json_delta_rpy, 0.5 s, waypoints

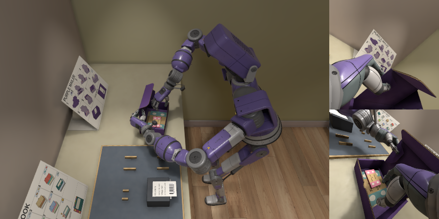R 462 -125 940, 1 0 -100, 84 55 1, 46, tips 15 16 124, 21 77 125, 4 78 125, -13 78 122. L 591 -28 1010, -5 -99 -14, -100 6 -6, 3, tips 16 -28 124, 23 -45 124, 5 -46 124, -12 -46 120. Base. Camera 447 903 2048, 0 -67 -74, -100 -1 1

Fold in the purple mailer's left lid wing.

{"right": {"position": {"x": -18.0, "y": 10.0, "z": 87.0}, "rotation": {"roll": 4.1, "pitch": -1.9, "yaw": -18.4}, "thumb": {"thumb_x": -0.2, "thumb_y": -0.4, "thumb_z": 0.2}, "index": {"index_x": 0.1, "index_y": 0.3, "index_z": 0.0}, "middle": {"middle_x": 0.0, "middle_y": -0.1, "middle_z": 0.3}, "ring": {"ring_x": 0.0, "ring_y": 0.2, "ring_z": 0.0}}, "left": {"position": {"x": -0.3, "y": -1.5, "z": -0.9}, "rotation": {"roll": 0.0, "pitch": 0.0, "yaw": 0.1}, "grip": 0.00, "thumb": {"thumb_x": -1.0, "thumb_y": -19.4, "thumb_z": -6.1}, "index": {"index_x": -3.1, "index_y": 7.6, "index_z": -3.9}, "middle": {"middle_x": 0.0, "middle_y": 5.6, "middle_z": -3.8}, "ring": {"ring_x": 1.0, "ring_y": 2.0, "ring_z": -1.5}}}
